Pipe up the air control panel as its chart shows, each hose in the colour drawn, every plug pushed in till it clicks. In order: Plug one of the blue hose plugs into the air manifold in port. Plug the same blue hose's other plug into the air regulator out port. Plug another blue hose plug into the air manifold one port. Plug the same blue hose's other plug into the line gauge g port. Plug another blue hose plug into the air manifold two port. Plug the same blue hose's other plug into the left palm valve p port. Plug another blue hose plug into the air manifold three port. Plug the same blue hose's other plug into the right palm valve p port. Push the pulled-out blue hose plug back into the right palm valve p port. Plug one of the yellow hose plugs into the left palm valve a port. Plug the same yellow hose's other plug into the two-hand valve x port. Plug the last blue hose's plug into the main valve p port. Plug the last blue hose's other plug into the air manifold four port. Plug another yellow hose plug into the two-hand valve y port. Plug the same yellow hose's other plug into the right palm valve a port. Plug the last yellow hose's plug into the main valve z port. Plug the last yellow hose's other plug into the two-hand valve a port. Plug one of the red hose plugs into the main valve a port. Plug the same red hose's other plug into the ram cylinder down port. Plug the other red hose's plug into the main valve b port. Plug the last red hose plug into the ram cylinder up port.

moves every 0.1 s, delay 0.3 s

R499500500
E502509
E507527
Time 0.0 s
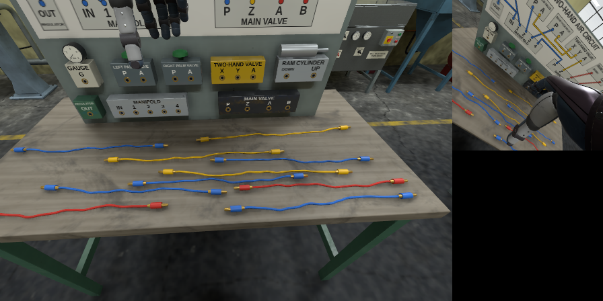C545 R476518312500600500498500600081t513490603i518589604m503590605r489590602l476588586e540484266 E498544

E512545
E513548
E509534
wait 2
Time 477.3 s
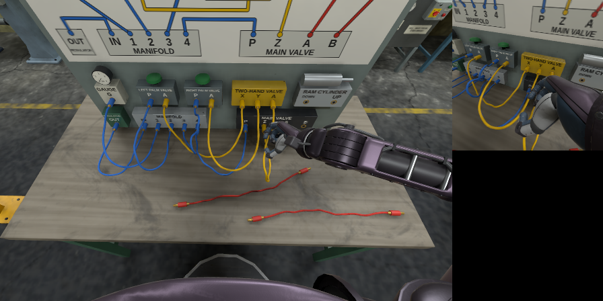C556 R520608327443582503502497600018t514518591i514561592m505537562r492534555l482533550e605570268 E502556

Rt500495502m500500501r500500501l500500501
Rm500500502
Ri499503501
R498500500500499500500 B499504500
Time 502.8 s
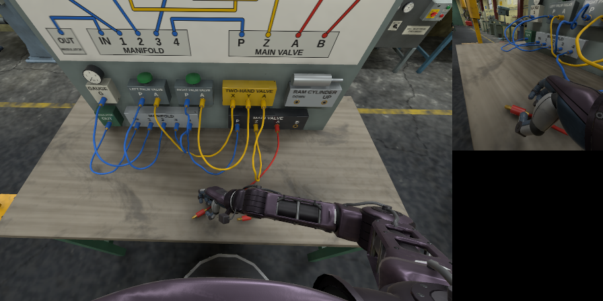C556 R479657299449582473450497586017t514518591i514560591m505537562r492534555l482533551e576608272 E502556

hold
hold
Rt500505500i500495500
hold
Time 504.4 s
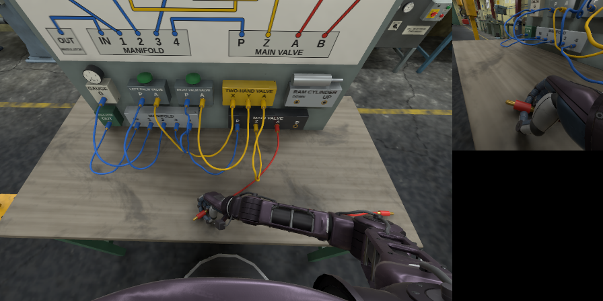C556 R477662298449582474451498587008t514520591i516546592m505537562r492534555l482533550e573612268 E502556

Ri505478482m500500497r500500498l501500498
Rt504525484r500500498l500500498
Rt504526483i506477481m500500497r500500498l500500498
hold
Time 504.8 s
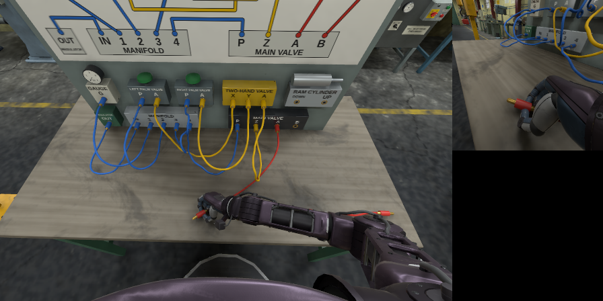C556 R477662298449582474451498587004t514525591i516546591m506537559r492534552l483533548e573612268 E502556

R499497500i506476480m500500498r500500498l500500498
R500484500499502501500m500500498r500500498
R503470500497504502500
R511467500494508503500e517491498
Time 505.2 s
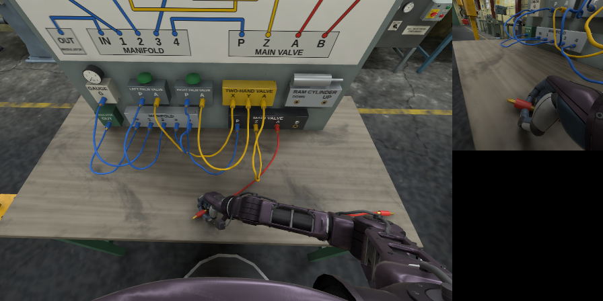C556 R477662298449582474451498587004t514525591i515546592m506537555r492534550l482533546e573612268 E502556

R519471501491511504500m500501499r500501499l500501499
R525477501490514505500
R528479501489515506500
R530482501488516506500
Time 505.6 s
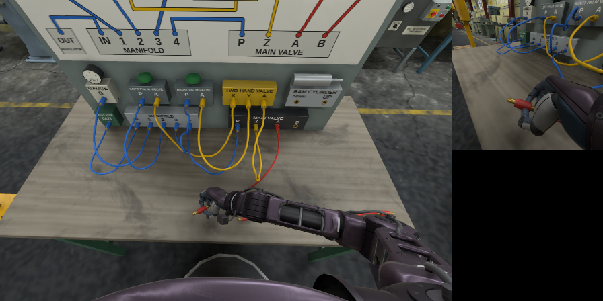C556 R480651298445579474458501591004t514526591i515547592m506537554r492534549l482533544e577610268 E502556

R531483501488516506500r499501499l500501499
R531484501488516506500
R531485502488515506500
R532486502488515506500
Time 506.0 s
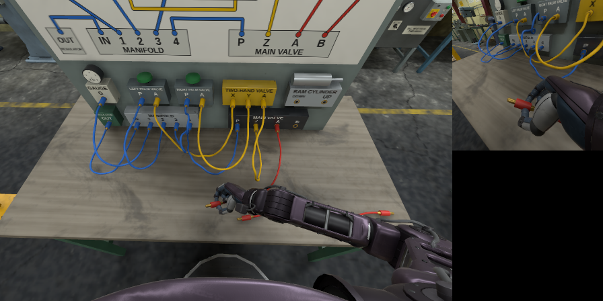C556 R491643299433570475478513597004t514526591i515547592m506538553r492535548l482534544e587605262 E502556

R530488502489515505500
R519493501493510503500
hold
hold
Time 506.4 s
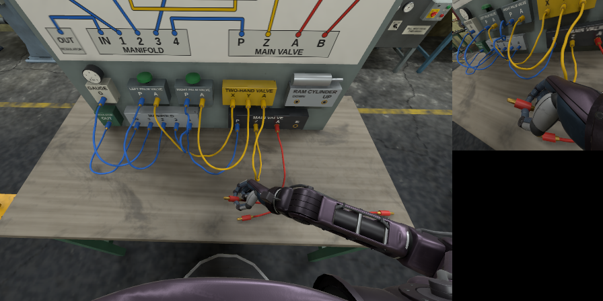C556 R504637299423560480497528596004t514526591i515547592m506538553r491535547l482535543e596598254 E502556

R499500500
hold
hold
R512496501496506502500
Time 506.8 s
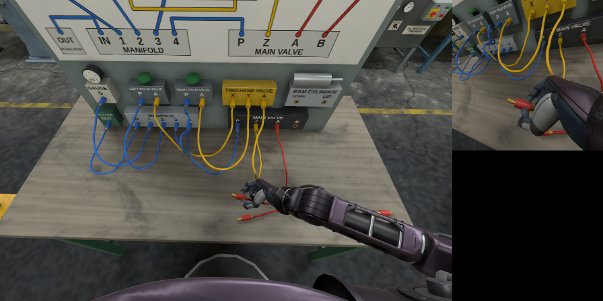C556 R507635300420558482502532595004t514526591i515547592m506538553r491535547l482535543e600595251 E502556

R525491503491512505500e517476490
R534488504488516506500
R533488506488516506500
R530488508488516506500
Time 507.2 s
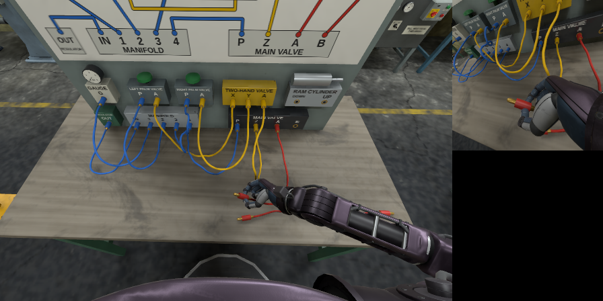C556 R511634300419556484506535593004t514526591i515547592m506538553r491535547l482535543e601594250 E502556

R529487510488516506500t504526482i506475479r500501500
R528487512489516506500
R527487515489516506500
R526486517488515506500
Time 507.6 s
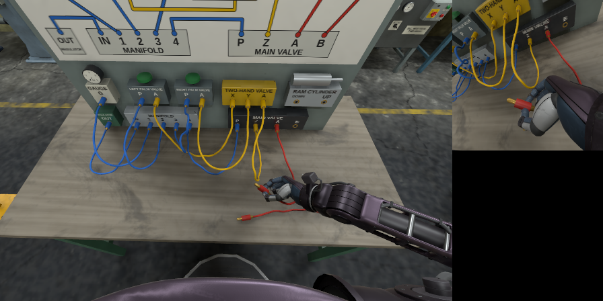C556 R524629303412546495522552583004t514526591i515547592m506538553r491535547l482535543e608582246 E502556

R525485520488516505500
R523485521488516505500
R521487522489516505500
R519488524489516506500
